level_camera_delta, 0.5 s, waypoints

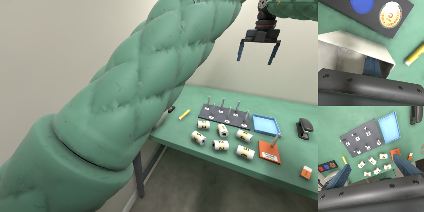R 425 134 646, 0 100 0, 79 0 -61, 110. L 11 439 694, 0 100 0, 94 0 -33, 0. Camera 472, 0 50 87, 100 1 0

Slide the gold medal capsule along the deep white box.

R500499499500500500500 L500515500500500500500
